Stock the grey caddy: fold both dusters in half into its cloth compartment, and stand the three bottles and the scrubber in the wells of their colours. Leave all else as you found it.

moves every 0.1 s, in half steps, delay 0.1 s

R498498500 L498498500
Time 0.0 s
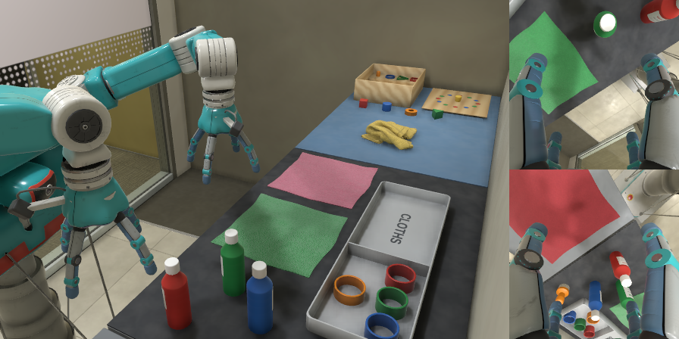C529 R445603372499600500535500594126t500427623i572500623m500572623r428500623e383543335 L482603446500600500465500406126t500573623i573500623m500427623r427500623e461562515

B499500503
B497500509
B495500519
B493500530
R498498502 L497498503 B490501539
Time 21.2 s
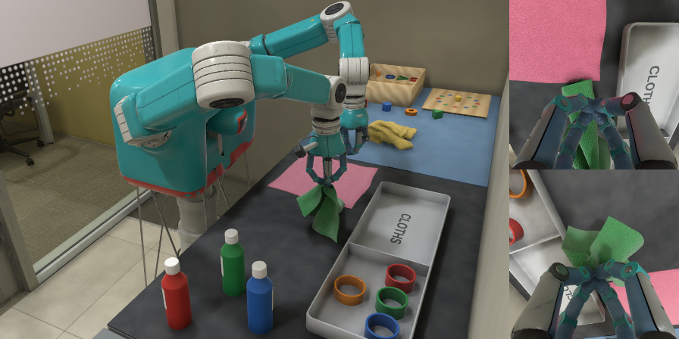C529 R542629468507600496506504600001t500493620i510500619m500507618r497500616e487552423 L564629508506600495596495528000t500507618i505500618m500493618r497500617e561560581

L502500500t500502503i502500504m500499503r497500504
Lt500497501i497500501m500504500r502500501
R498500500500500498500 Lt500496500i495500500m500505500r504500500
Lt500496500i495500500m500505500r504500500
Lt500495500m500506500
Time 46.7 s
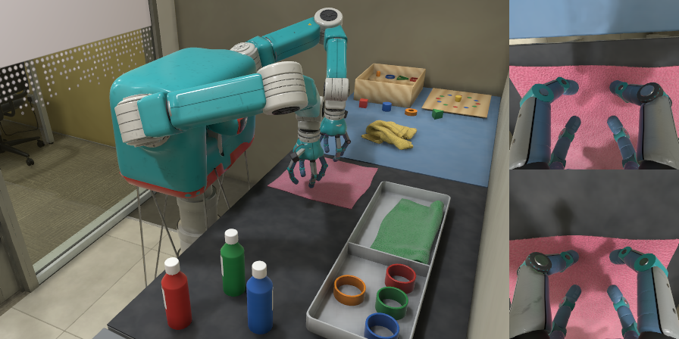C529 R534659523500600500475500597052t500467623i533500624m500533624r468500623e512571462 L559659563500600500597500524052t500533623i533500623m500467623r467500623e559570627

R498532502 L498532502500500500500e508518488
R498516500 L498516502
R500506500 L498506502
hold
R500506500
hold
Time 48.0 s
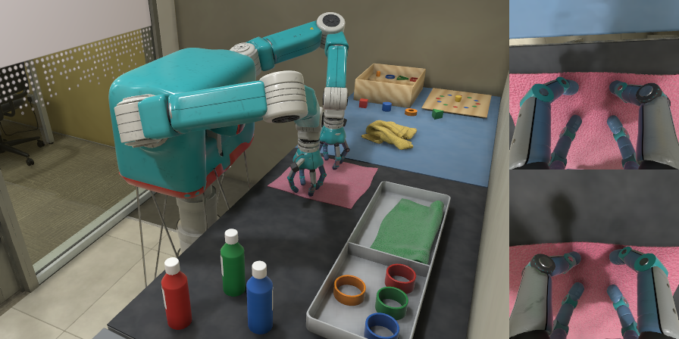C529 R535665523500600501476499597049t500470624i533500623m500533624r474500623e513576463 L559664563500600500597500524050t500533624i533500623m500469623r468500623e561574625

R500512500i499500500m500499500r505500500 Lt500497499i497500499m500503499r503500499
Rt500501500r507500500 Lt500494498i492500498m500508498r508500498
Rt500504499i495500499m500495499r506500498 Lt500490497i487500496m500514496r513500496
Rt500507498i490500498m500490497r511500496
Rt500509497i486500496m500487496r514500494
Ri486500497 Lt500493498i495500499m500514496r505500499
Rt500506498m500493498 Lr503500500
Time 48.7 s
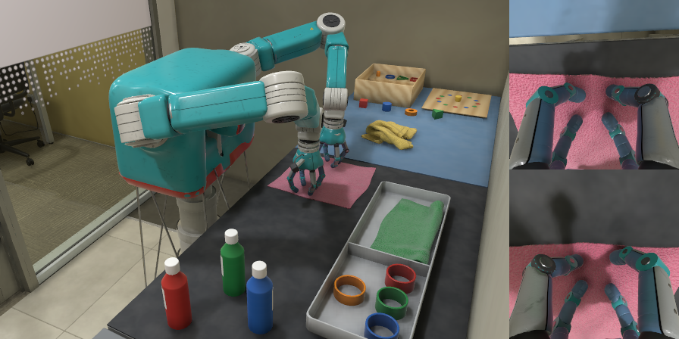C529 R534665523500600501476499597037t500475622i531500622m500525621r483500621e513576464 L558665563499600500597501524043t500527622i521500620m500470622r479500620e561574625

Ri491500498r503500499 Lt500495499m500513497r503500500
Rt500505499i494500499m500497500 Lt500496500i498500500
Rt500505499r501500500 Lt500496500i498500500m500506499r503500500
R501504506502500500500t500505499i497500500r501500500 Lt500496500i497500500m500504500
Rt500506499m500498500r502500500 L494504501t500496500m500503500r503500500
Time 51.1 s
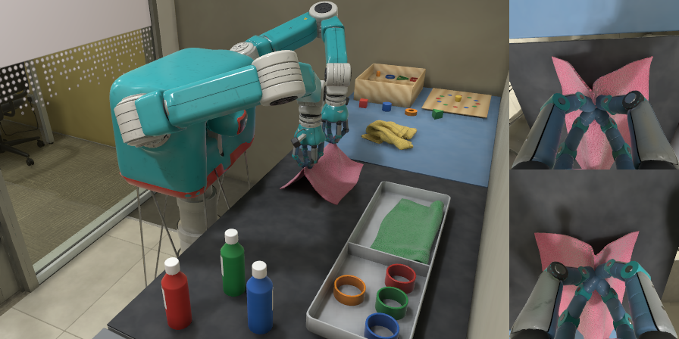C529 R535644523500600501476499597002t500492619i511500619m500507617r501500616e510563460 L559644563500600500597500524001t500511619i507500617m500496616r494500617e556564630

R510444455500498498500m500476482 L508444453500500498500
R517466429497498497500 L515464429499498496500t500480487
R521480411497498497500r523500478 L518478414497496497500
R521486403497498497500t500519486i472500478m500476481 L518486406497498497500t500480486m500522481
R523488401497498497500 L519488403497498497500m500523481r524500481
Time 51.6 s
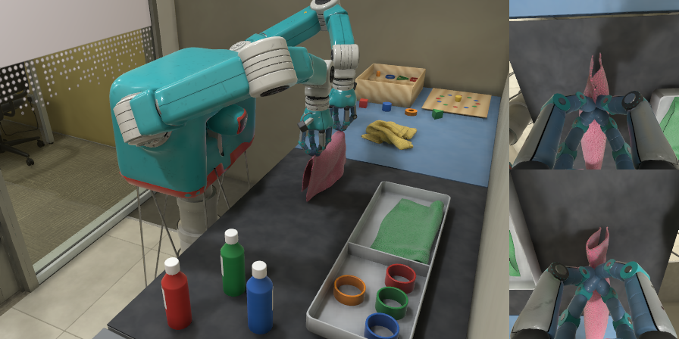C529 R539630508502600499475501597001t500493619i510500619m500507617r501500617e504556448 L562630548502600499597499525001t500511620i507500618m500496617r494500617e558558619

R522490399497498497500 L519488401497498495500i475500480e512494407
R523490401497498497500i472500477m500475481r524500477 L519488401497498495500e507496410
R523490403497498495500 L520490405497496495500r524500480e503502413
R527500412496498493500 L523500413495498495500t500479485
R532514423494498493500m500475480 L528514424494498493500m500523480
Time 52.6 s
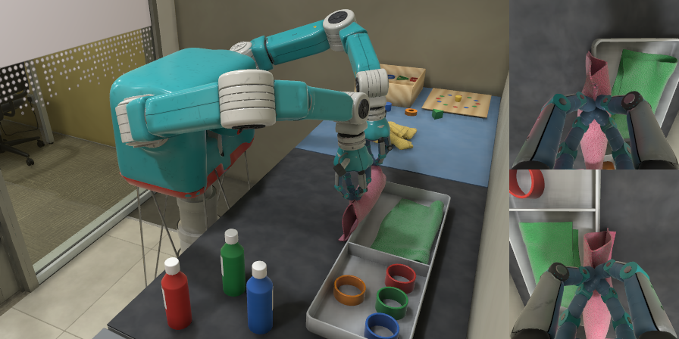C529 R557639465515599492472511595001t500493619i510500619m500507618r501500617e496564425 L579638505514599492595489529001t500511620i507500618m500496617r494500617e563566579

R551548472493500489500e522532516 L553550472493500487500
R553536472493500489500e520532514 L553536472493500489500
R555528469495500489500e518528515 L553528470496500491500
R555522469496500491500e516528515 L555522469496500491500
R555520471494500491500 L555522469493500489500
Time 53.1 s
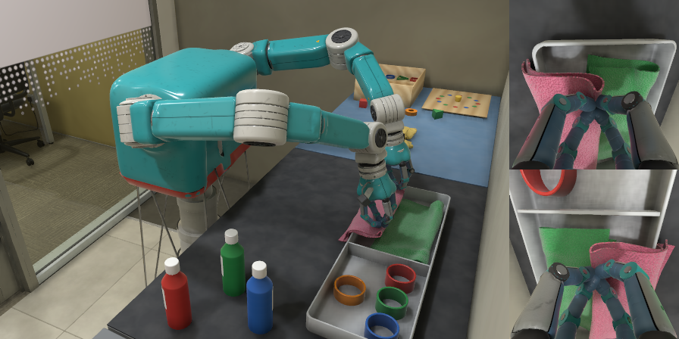C529 R573652457525596487474519595001t500493619i510500619m500507618r501500617e502574429 L594651497523596486594481529001t500511620i507500618m500496617r494500617e563577571

R554520474496500491500 L553520472494500491500
R548518475496500491500 L547518473496500493500
R534512480 L534514480496500493500
R522506487497500497500 L522508487
L511502495
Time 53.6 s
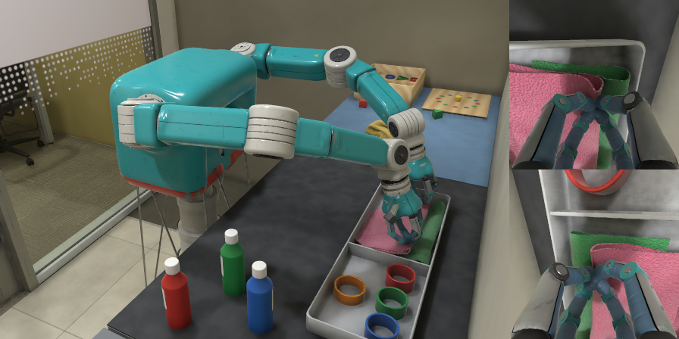C529 R587657449531594484475525594001t500493619i510500619m500507618r501500617e506582434 L608657489530594482592476530001t500511620i507500618m500496617r494500617e560587562

R502500500500500498500
hold
R498498500
hold
Rt500518487i473500479m500476482r522500479 Lt500480486i477500481m500522482r523500482
R498496500t500508494i484500489m500488492r509500491 L498496500t500490494i488500492m500510493r512500493
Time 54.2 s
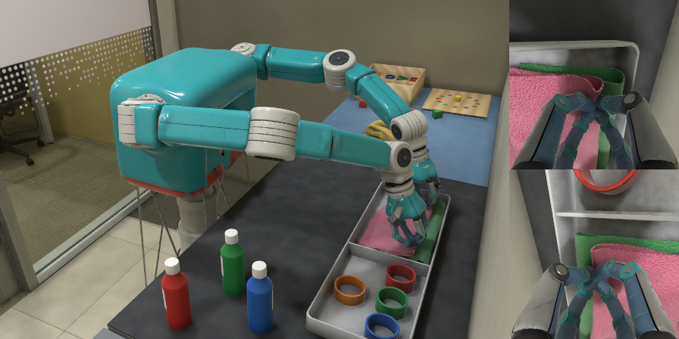C529 R588658448532593483476525594001t500493619i510500619m500507618r501500617e507583434 L610657488531593482592475530001t500511620i507500618m500496617r494500617e560589560

Rt500493501i502500500m500506502r488500502 Lt500504501i506500502m500492503r493500503
R498494500t500485504i512500504m500515506r477500506 L498494500t500512503i515500505m500482506r484500505
Rt500485504i515500505m500515505r475500507 Lt500513503i517500505m500483505r483500505
R500494502t500491502i511500503m500510503r483500505 L498494500t500509502r488500503
Ri505500501r493500502 Lt500503500i505500501r495500501
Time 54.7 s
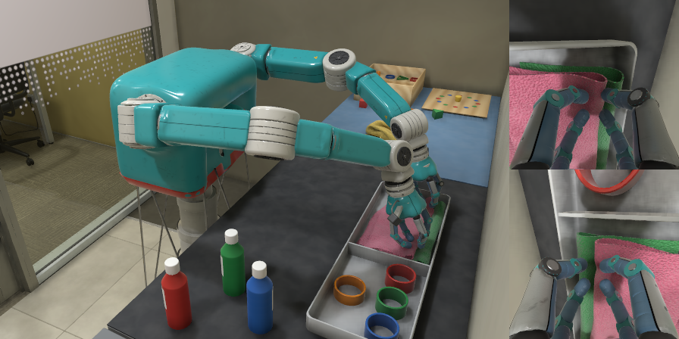C529 R588657448532593483476525594028t500478623i520500623m500520623r481500622e506583434 L610656488531593482592475530028t500522623i520500623m500481622r480500623e560589560

hold
Lt500499500
hold
hold
R493484504500500502500t500493500i507500500m500507500r493500500 L495484503500500502500
R487468505503500505500t500485500i516500500m500515500r485500500 L489468507503500503500
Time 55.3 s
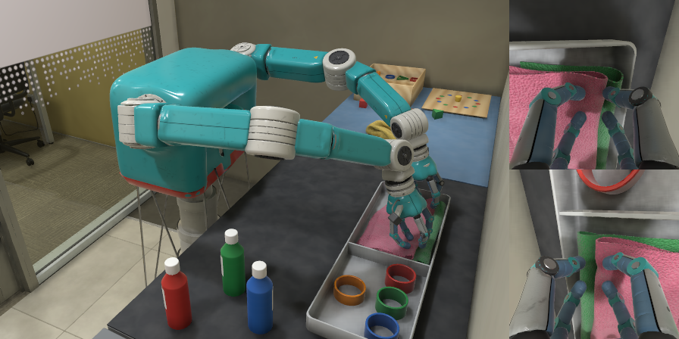C529 R588657449532593483476525594033t500477623i523500623m500523623r477500623e506583435 L609656488531593482592475530032t500523623i523500623m500477623r477500623e560588560

R477446507506500509500t500483500i518500500m500518500r482500500 L480448513506500507500
R464432506507500511500t500488500 L473440518507500511500
R445434500505500511500 L473444527505500511500
R426448492505500511500 L471458537504500509500
R415460484506500509500 L471470543504500507500
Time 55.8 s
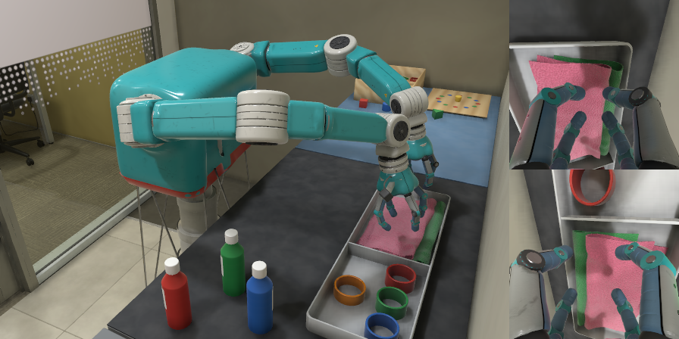C529 R580643450525596487474520595068t500459623i540500623m500541623r460500624e502573429 L604644493524596486594481529032t500523623i523500623m500477623r477500623e561579565

R409466479504500507500 L471476543503500505500
R406468476504500507500 L471480545503500505500
R405468478504500507500 L474482547503500505500
R405468478504500507500 L473482545503500505500
R407468478504502509500e428470461 L471482545503500503500
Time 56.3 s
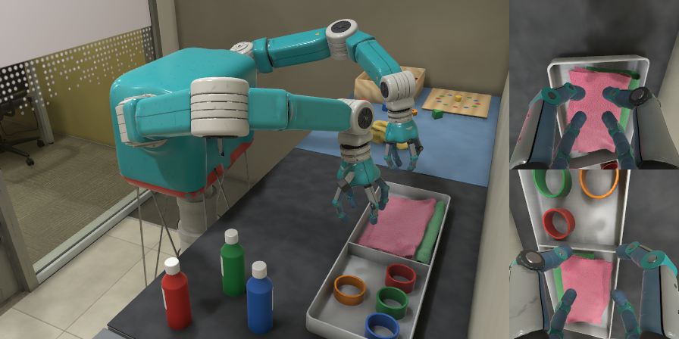C529 R553633444518598491473514595069t500459623i541500623m500542623r459500623e485563414 L596637506518598489595485529032t500523623i523500623m500477623r477500623e564571578

R407470478504502509500e427474465 L472480547503500503500
R405470480504500507500e423480466 L474480547503500505500
R405468478504500507500 L473480545503500505500
R407470478504500507500 L471482545503500505500
R411474479504500507500 L469480552504500507500e492474547
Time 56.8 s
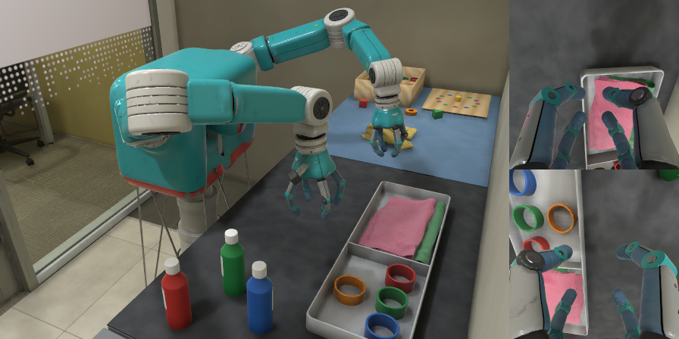C529 R527625437511599495473508596070t500459623i541500623m500542623r459500623e463556404 L589632519515599492595488528032t500523623i523500623m500477623r477500623e564565591

R414482480504500507500 L464476559504500507500
R418490481504500507500 L458472569504500507500
R424496482502500508500 L454468578506500507500
R427498484502500508500 L453468582506500509500
R427500484503500505500 L452468580506500509500
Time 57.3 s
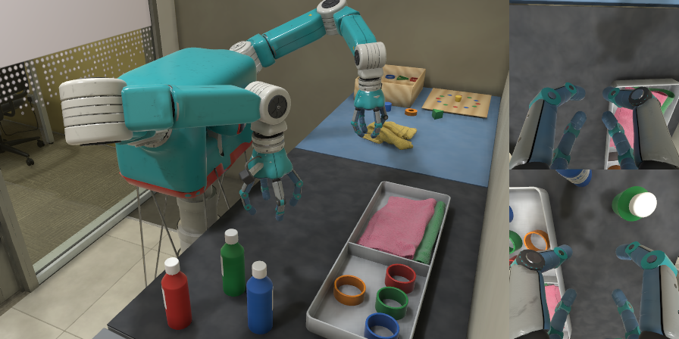C529 R504621432505600498472504596070t500459623i541500623m500542623r459500623e441557398 L578625537508600496596493528032t500523623i523500623m500477623r477500623e561558607

R431502483503500505500 L452468578506500509500
R435502486503500505500 L457472573504500509500
R451500491 L467478555504500507500
R470500492501500504500 L479486535
R485500495 L489494517
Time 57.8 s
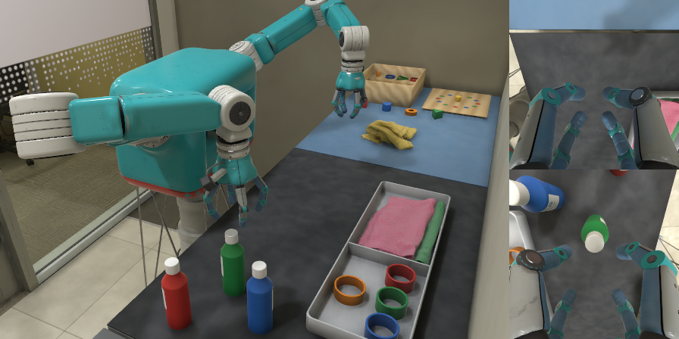C529 R488622429501600500472500596070t500459623i541500623m500542623r459500623e423562397 L567618556501600499596499528032t500523623i523500623m500477623r477500623e554555626

R496500499 L497498505500500502500
hold
hold
R494500491
R490498482
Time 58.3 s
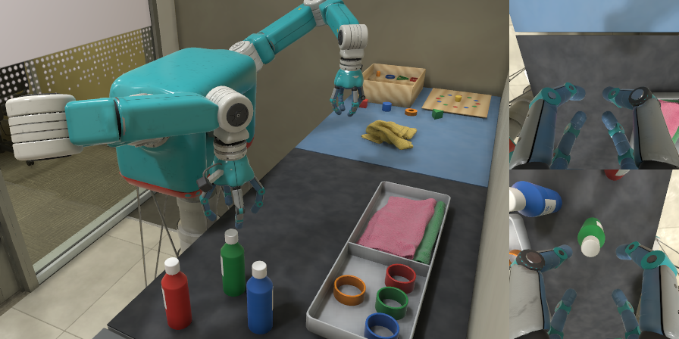C529 R487622428500600500472500596070t500459623i541500623m500542623r459500623e422563398 L567618557500600500596500528032t500523623i523500623m500477623r477500623e553555628

R487498478
R487498480
R493500487
hold
hold
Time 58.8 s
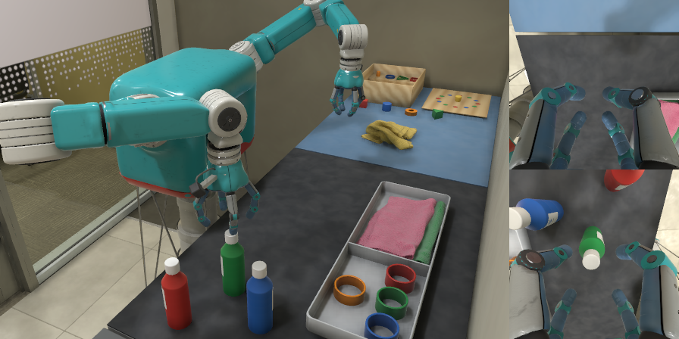C529 R485622423500600500472500596070t500459623i541500623m500542623r459500623e417564398 L567618557500600500596500528032t500523623i523500623m500477623r477500623e553555628

hold
hold
R498510500t500503500i497500500m500497500r503500500
R498526500t500507499i490500498m500490498r510500498
R498546500t500502500i498500500m500497500r502500500
R500562500498500498500
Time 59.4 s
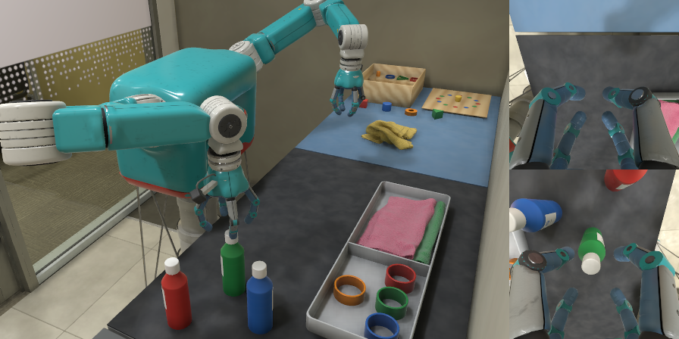C529 R485626423500600500472500596060t500463623i536500622m500536622r464500623e417565398 L567618557500600500596500528032t500523623i523500623m500477623r477500623e553555628

R498568500i503500501m500503501
R498566500t500504500i496500500m500496500r505500500
R498552500i495500500m500495500r505500500
R498534500t500505500i495500500r505500500
R498514500t500504500i495500500m500495500r505500500
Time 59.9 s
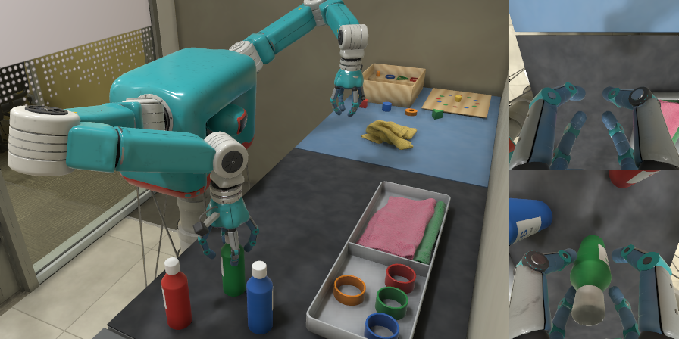C529 R484642423500600499472501596056t500465623i535500623m500534623r465500623e421567396 L567618557500600500596500528032t500523623i523500623m500477623r477500623e553555628

R498504502t500504500i495500500m500495500r505500500
Rt500504500i495500500m500495500r501500500
Rt500504500i495500500m500495500
Rt500499500i495500500m500495500
Rt500499500i495500500m500499500r499500500
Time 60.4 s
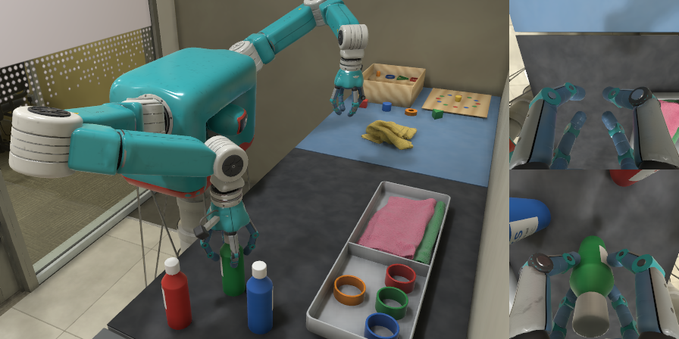C529 R485644423500600499472501596045t500470623i528500623m500528623r467500624e421568396 L567618557500600500596500528032t500523623i523500623m500477623r477500623e553555628

Ri495500500m500501500
Ri495500500m500501500
Rt500511497i486500494m500484494r517500495
R500498500t500522491i472500484m500469485r532500486
Rt500529485i463500473m500461475r542500475
R498498500500498500500i464500475m500463476r541500476
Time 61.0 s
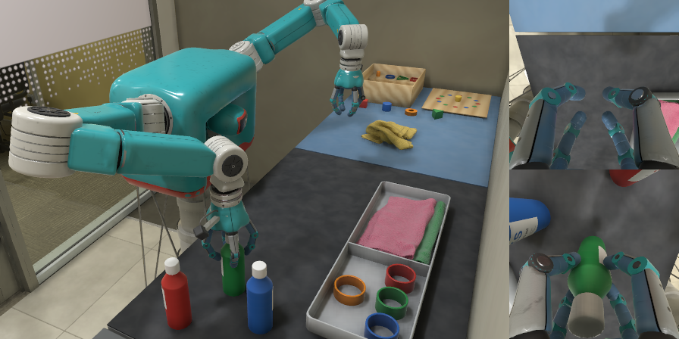C529 R485644423500600499472501596041t500471623i523500623m500525622r468500623e421568396 L567618557500600500596500528032t500523623i523500623m500477623r477500623e553555628

R498490500i465500476
R498476500
R500454500
R502430500
R516426498
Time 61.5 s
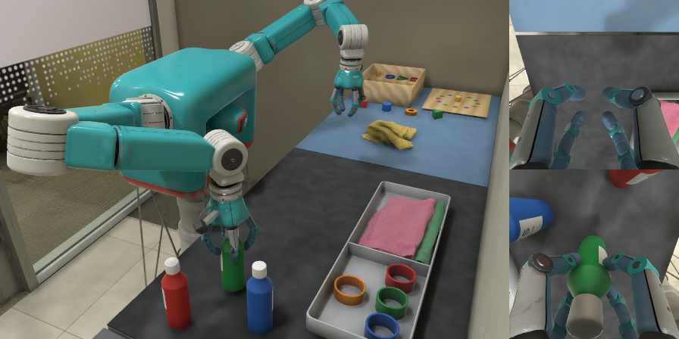C529 R485639423500600499471501596040t500471622i522500622m500524622r468500623e420567396 L567618557500600500596500528032t500523623i523500623m500477623r477500623e553555628

R538442494e531478501
R563466488e559474499
R582484484
R591496484
R595500483
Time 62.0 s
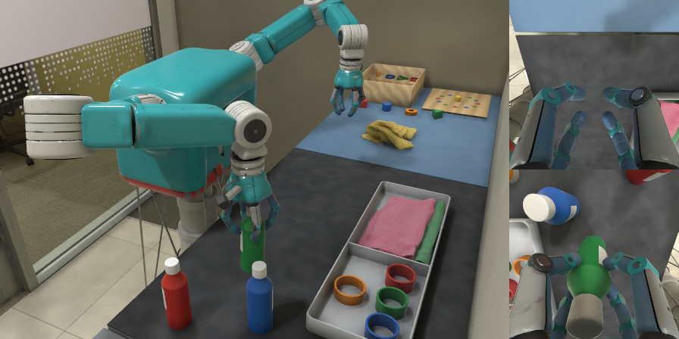C529 R498626421500600499471500596040t500471622i522500622m500524622r468500623e430562397 L567618557500600500596500528032t500523623i523500623m500477623r477500623e553555628

R594500481
R594500481
R594500481i466499477r541499476e586498518
R595498483e585502522
R595498483e586508526
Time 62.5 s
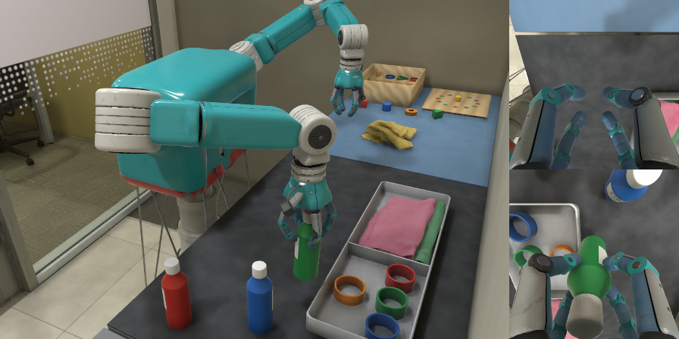C529 R524627415500600500471500596040t500471622i522500622m500524622r468500623e455561399 L567618557500600500596500528032t500523623i523500623m500477623r477500623e553555628

R594500481e585514530
R592498481e584518535
R590500482e581524539
R582506484e581528543
R569514487500500500500
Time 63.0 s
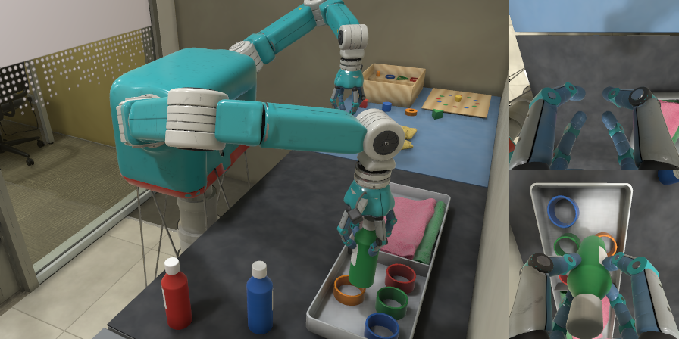C529 R551628410500600500471500596040t500471622i522500622m500524622r468500623e479565408 L567618557500600500596500528032t500523623i523500623m500477623r477500623e553555628

R549516491
R527512494i466499478r541499476
R514506497i466499478r541499476
Ri466499478r541499476
R498498500i466499478m500464477r541499476
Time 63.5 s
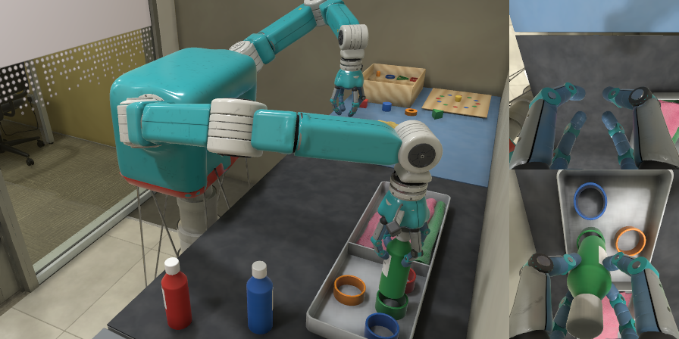C529 R563632408499600500471500596040t500471622i522500622m500524622r468500623e491572416 L567618557500600500596500528032t500523623i523500623m500477623r477500623e553555628

Ri466499478r541499476
Ri466499478r541499476
R498498498i466499478r541499476
R497502497i466498478r541498475
R497506497i466498478r541498475
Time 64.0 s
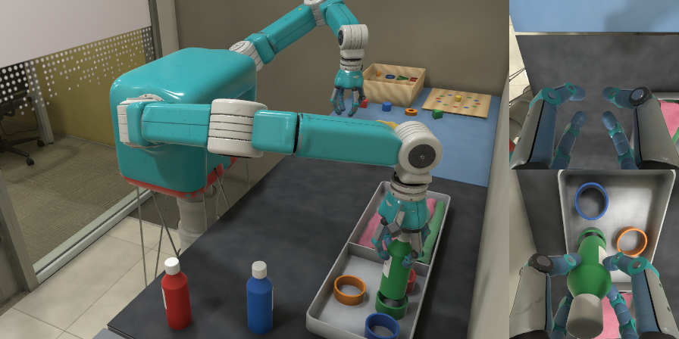C529 R563632407500600500471500596040t500471622i522500622m500524622r468500623e491572416 L567618557500600500596500528032t500523623i523500623m500477623r477500623e553555628

R498508498i466498478r541498475
R498508500i466498478r541498475
R498508502i466498478r541498475
R498508502i466498478r541498475
R498508500i466498478r541498475
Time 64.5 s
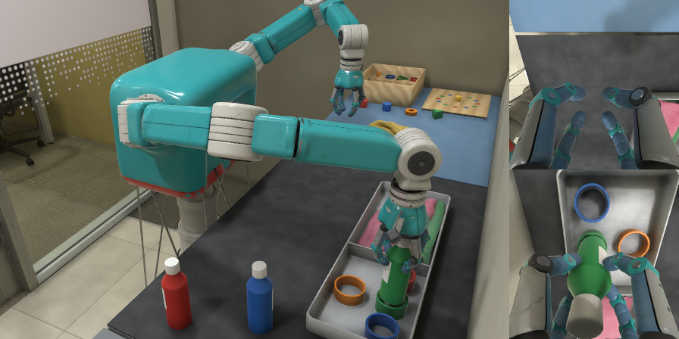C529 R563635407500600500471500596040t500471622i522500622m500524622r468500623e491574416 L567618557500600500596500528032t500523623i523500623m500477623r477500623e553555628

R498508500i466498478r541498475
R498508500i466498478r541498475
R498508500i466498478r541498475
R498508500i466498478r541498475
R498508500i467498478r541498475
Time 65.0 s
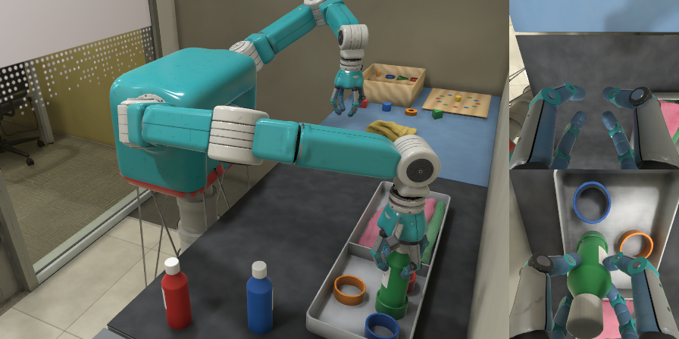C529 R563638407500600500471500596040t500471622i522500622m500524622r468500623e492575415 L567618557500600500596500528032t500523623i523500623m500477623r477500623e553555628

R498508502i467498479r541498475
R498508502i467498479r541498475
R498508500i467498479r541498475
R498508500i467498479r541498475
R498508500i467498479r541498475
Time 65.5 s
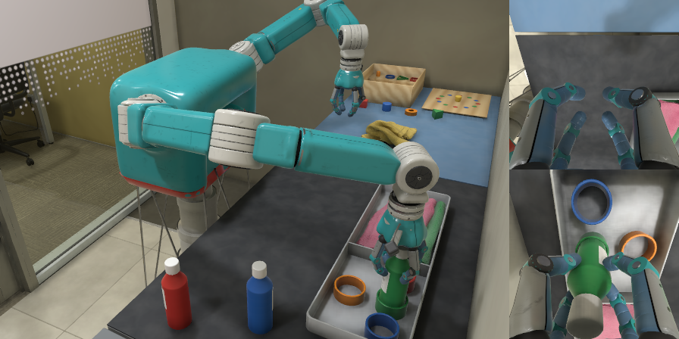C529 R563641407500600500471500596040t500471622i522500622m500524622r468500623e492577415 L567618557500600500596500528032t500523623i523500623m500477623r477500623e553555628

R498506500i467498479r541498475
Ri467498479r541498475
Ri467497479r541498475
Ri467497479r541498475
Ri467497479r541497475
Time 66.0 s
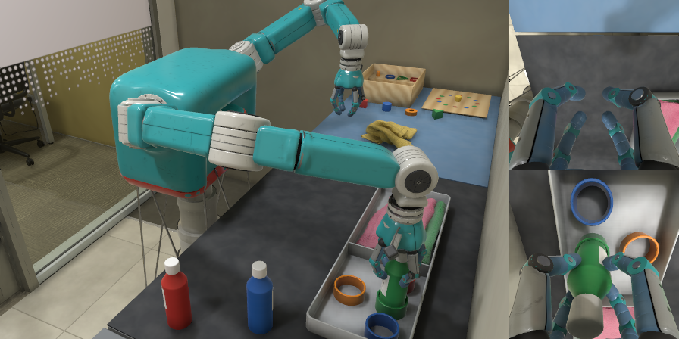C529 R563643407500600500471500596040t500471622i522500622m500524622r468500623e492578415 L567618557500600500596500528032t500523623i523500623m500477623r477500623e553555628

Rt500515494i481498492m500480491r523498491
Rt500500501i499500500m500499500r501500500
R498498500t500499500i501500500m500501500r499500500
Rt500498500i502500500m500502500r498500500
Rt500497500i503500500m500503500r497500500
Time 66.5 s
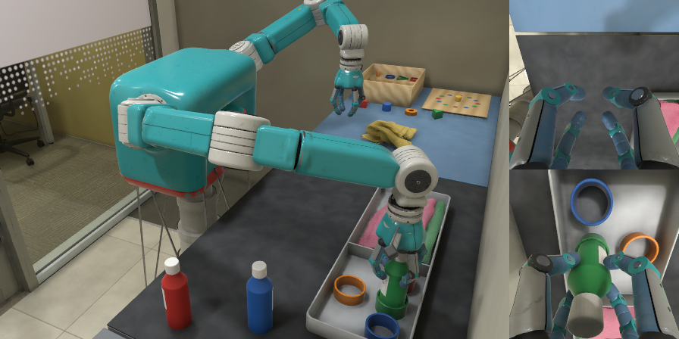C529 R563643407500600500471500596043t500469623i524500623m500526623r466500623e492578415 L567618557500600500596500528032t500523623i523500623m500477623r477500623e553555628

Rt500496500i509500500m500507500r496500500
Rt500496500i510500500m500508500r498500500
Rt500499500i507500500m500505500r501500500
R498486502t500493500i510500500m500510500r495500500
R498470502
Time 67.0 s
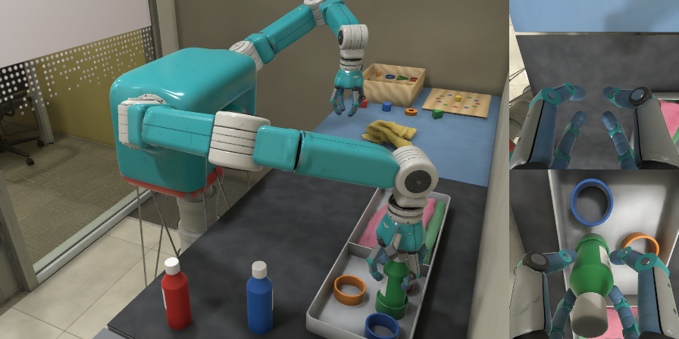C529 R563643407500600500471500596055t500465623i533500623m500533623r463500623e492578415 L567618557500600500596500528032t500523623i523500623m500477623r477500623e553555628

R498444500
R498420500i503500500
R488414501
R475422499
R451446499
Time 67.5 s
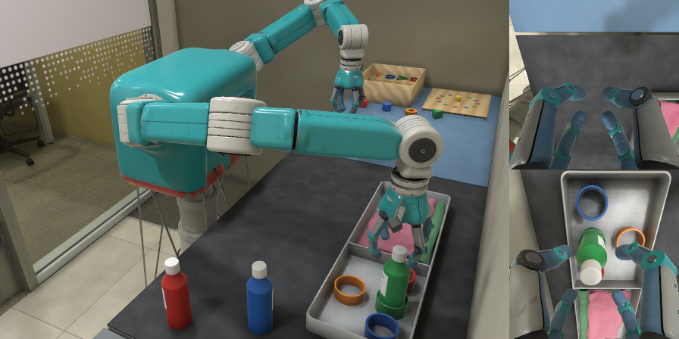C529 R562627407500600500471500596070t500459623i541500623m500542623r459500623e490570416 L567618557500600500596500528032t500523623i523500623m500477623r477500623e553555628

R426472498
R407490496
R399498496
R399502496
R399502496e400486467
